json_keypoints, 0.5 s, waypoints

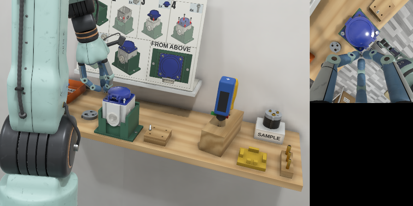R 344 64 168, 16 -18 -97, -96 -25 -11, 9, tips 0 -13 146, 11 6 146, -10 6 145. Base. Camera -482 -350 591, 85 26 -46, 32 -95 6
{"arm": {"points": [325.1, 85.4, 284.2, 358.1, 67.2, 169.4, 330.5, 60.1, 166.2], "thumb": [0.0, -12.9, 146.0], "index": [11.1, 6.0, 146.3], "middle": [-10.1, 5.6, 145.1]}, "base": [0.0, 0.0, 0.000]}

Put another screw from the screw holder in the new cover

{"arm": {"points": [324.7, 85.3, 269.0, 356.6, 67.8, 153.8, 331.2, 61.1, 150.9], "thumb": [0.0, -11.7, 145.8], "index": [9.7, 3.7, 145.3], "middle": [-10.1, 6.0, 145.6]}, "base": [-0.4, 0.4, 0.000]}
